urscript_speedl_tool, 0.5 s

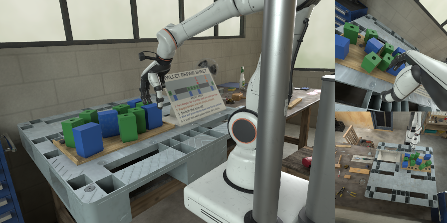R -78 230 950, 0 100 1, -52 -1 85, 97, tips 22 7 177, 34 125 178, 9 126 178, -14 57 93, -31 56 85. Base. Camera 1396, -2 28 96, 100 6 0

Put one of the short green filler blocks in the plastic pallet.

speedl(in_tool([0.066, 0.054, 0.012, 0.00, 0.00, 0.11]), a=5)
rq_move(89)
set_thumb([0.000, 0.007, 0.000])
set_index([0.000, -0.008, 0.000])
set_middle([0.000, -0.011, 0.000])
set_ring([0.000, 0.000, 0.000])
set_little([0.000, 0.000, 0.000])
set_base([0.000, 0.000, 0.000])
